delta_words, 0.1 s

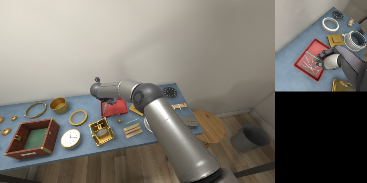R -181 588 455, -48 84 27, 88 43 21, 0, tips 13 35 104, 21 45 105, 7 44 105, -8 29 55. Base. Camera 692, 0 74 67, 100 0 0

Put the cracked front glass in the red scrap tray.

R down 1t500499500i500500500r500500501
